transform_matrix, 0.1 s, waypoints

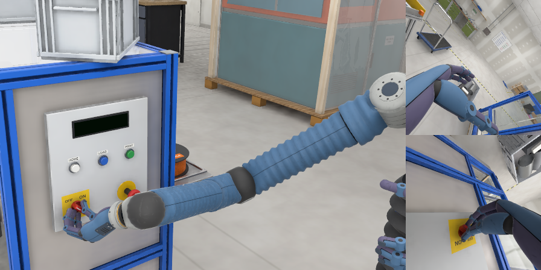R 840 -620 781, -1 -100 0, 70 -1 -71, 17, tips 14 25 144, 23 57 142, 6 57 142, -10 58 137. L 664 77 1048, 53 -85 -5, -82 -52 25, 116, tips 15 27 139, 23 -111 142, 6 -111 142, -11 -111 137. Camera 1295 370 1401, -61 -71 -36, -77 64 5
right matrix: -0.710 0.704 -0.006 0.840 0.001 -0.007 -1.000 -0.620 -0.704 -0.710 0.004 0.781; gripper: 0.017; thumb: 0.014 0.025 0.144; index: 0.023 0.057 0.142; middle: 0.006 0.057 0.142; ring: -0.010 0.058 0.137
left matrix: 0.235 -0.815 0.530 0.664 0.089 -0.525 -0.847 0.077 0.968 0.246 -0.050 1.048; gripper: 0.116; thumb: 0.015 0.027 0.139; index: 0.023 -0.111 0.142; middle: 0.006 -0.111 0.142; ring: -0.011 -0.111 0.137

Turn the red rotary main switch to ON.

right matrix: -0.706 0.708 0.004 0.840 0.000 0.005 -1.000 -0.625 -0.708 -0.706 -0.004 0.781; gripper: 0.011; thumb: 0.014 0.026 0.144; index: 0.023 0.052 0.142; middle: 0.006 0.052 0.142; ring: -0.010 0.053 0.137
left matrix: 0.234 -0.815 0.530 0.664 0.090 -0.524 -0.847 0.077 0.968 0.246 -0.049 1.048
